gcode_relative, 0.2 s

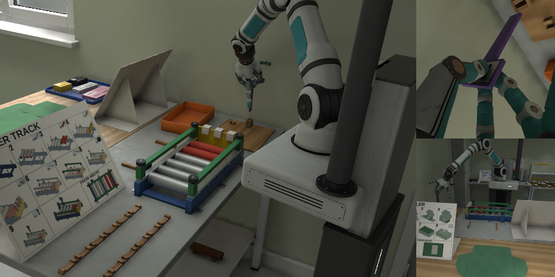R 553 -500 204, 9 -58 -81, 99 16 0, 2, tips 0 -8 146, 110 -36 131, 5 7 147, -6 7 147, -111 -36 130. Base. Camera -289 1046 756, 51 -75 -42, -81 -58 7

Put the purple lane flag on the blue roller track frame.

G91 G1 X3.2 Y36.6 Z25.8 A0.1 B0.6 C0.0 S25.4
